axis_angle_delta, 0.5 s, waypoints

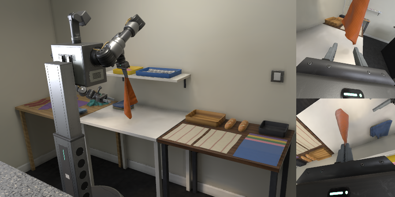R 442 -54 1212, 27 -2 -96, 10 99 1, 2. L 418 124 982, 30 -93 -21, -95 -31 0, 50. Base. Camera -1066 -1552 1645, 73 62 -29, 63 -77 -6

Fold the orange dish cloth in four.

right position: -0.1 0.0 0.0; rotation: -0.01 -0.11 0.99 17.5; gripper: 0.0
left position: 0.0 0.0 0.0
base: 0.0 0.0 0.0
